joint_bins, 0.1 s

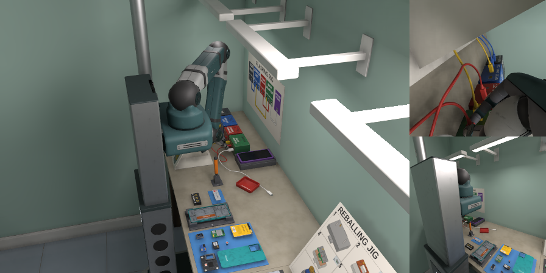R joints -53 75 128 -78 -46, 312 313 40, 59 7 -81, 3 99 10, 0, tips 15 38 124, 16 57 125, 7 44 71. Torso joints 810. Base. Camera -164 -1259 1095, 19 83 -52, 97 -24 -3

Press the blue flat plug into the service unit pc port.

128 125 128 136 127 0 128 128 128 128 128 128 128 128 128 128 128 128 128
